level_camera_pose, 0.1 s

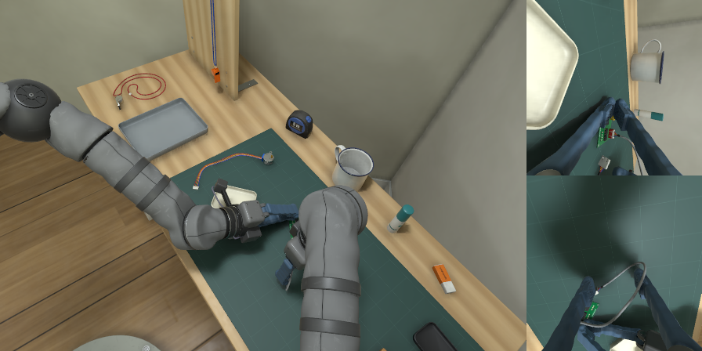R 120 677 253, -5 100 7, -80 0 -60, 64. L 116 693 388, 82 42 39, 46 -89 -1, 0. Camera 1496, 6 81 58, 100 -7 0
R530669313495600507420500440064 L529673347582542539546411499000

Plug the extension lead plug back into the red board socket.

R533669317507599491422500437064 L529674347582542539546411499000
